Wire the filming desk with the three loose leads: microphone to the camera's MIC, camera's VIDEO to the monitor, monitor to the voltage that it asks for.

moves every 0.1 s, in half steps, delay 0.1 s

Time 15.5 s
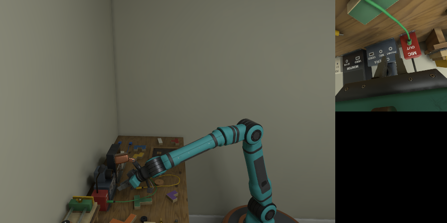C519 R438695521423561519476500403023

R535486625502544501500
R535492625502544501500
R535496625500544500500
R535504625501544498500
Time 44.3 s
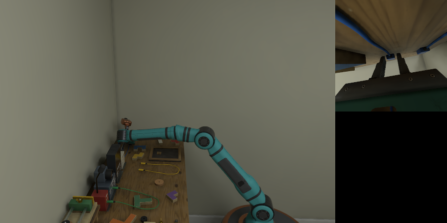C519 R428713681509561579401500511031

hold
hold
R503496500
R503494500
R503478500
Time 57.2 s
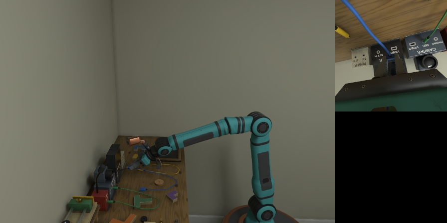C519 R443695564421561504495500400020

R478512495500498503500
hold
hold
hold
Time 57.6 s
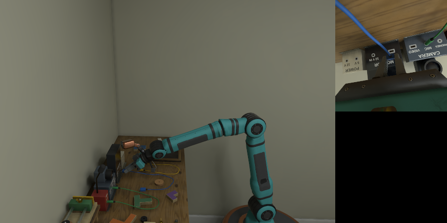C519 R437699562420560503497500400020

R502498501
hold
R500498500
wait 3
R497514500
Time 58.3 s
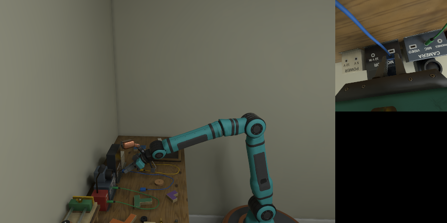C519 R437699562420560503497500400020

R490530499
R482540500500500497500
R477532502
R477516502
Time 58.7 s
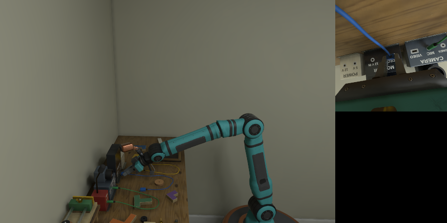C519 R435704562421561503497500400020

R482506503
R483498501
R483500501
R480500502500500503500
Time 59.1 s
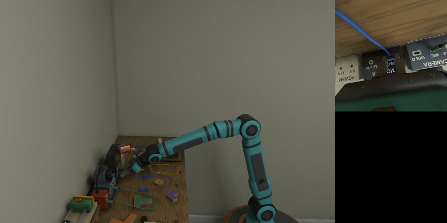C519 R432706562421561502497500400020

R479502500500500506500
hold
R487502500
hold
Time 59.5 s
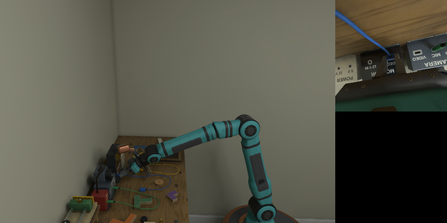C519 R430706562420560503497500400020

hold
R492500501
R497500500499500502500
R500498500498500499500
R504498501
hold
R504498501
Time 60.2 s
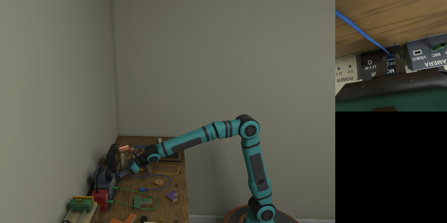C519 R430706562421561502497500400020

hold
hold
R504498501501500498512
hold
hold
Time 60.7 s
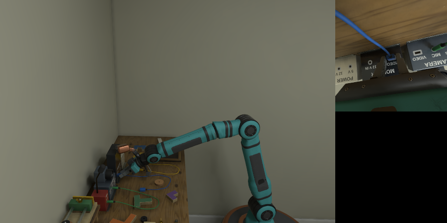C519 R430706562421561502497500400032

hold
R508488499
R520474498
R542458491
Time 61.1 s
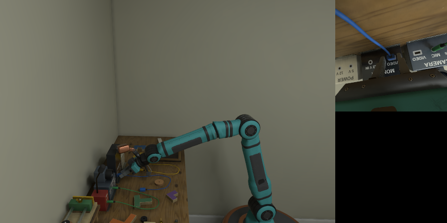C519 R431705562421561503497500400032

R563448478498498499500
R582448462498496496500
R595458447500494494500
R601476437499494492500
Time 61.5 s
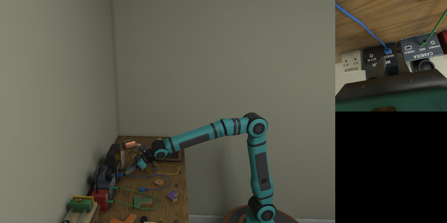C519 R442697558422562501498500400032

R602494432499492492500
R598514434501492490500
R594532439502492491500
R578540448501494493500
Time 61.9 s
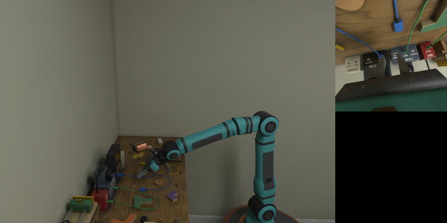C519 R460697546425566498503500400032

R561536460500494494500
R538526477
hold
R507502498
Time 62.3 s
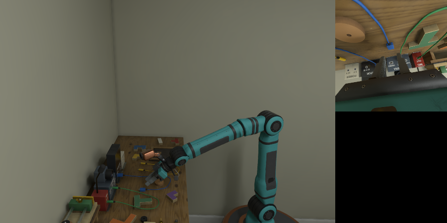C519 R470703539427568496506501400032

hold
hold
R494510500
R484522500
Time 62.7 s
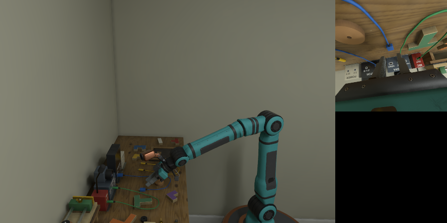C519 R470703539427568496506500400032

R474536499
R473538501
R482536500
R489528501
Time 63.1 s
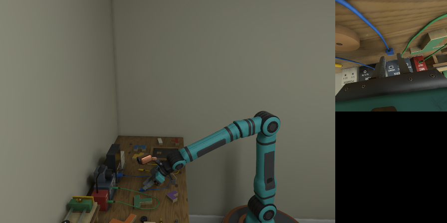C519 R466710539427568496506500400032

R497516500
R499508502
hold
hold
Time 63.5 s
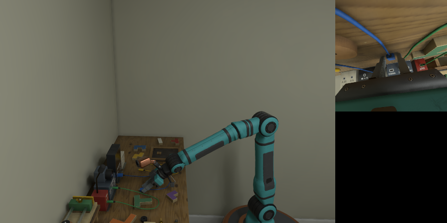C519 R465713539427568496506500400032

R500498500500500500497
hold
R503498500500500500471
hold
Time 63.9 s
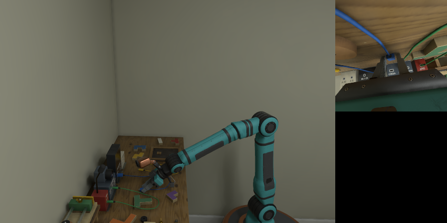C519 R464713539427568496506500400021

hold
R502496501
R502494501
R502476501
R502454501
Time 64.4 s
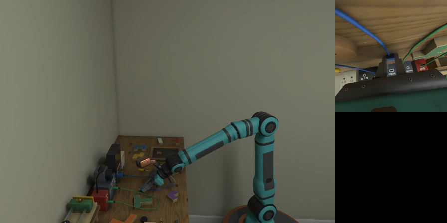C519 R464713539427568496506500400020

R502420501
R500396503500502500500
R497376503
R496370505499504502500
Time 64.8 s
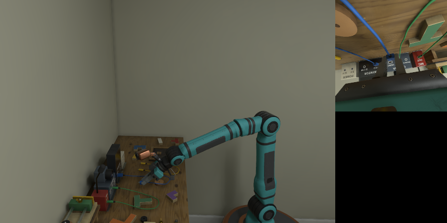C519 R464699539427568496505500400020

R496368505499504502500
R493368505
R486368507500504500500
R472376508500504500500
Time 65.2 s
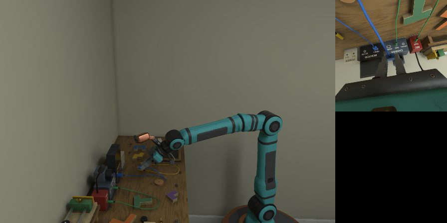C519 R463676540427568498503500400020

R446412511500504500500
R420456513500504500500
R410520513500504503500
R417568511500504503500
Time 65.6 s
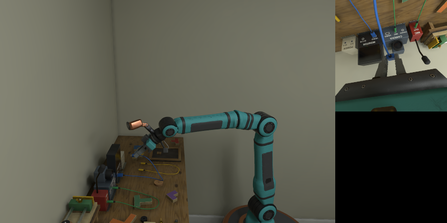C519 R453662541428569499501500400020

R437602509500504503500
R452614507500504500500
R462616504500504500500
R469612502
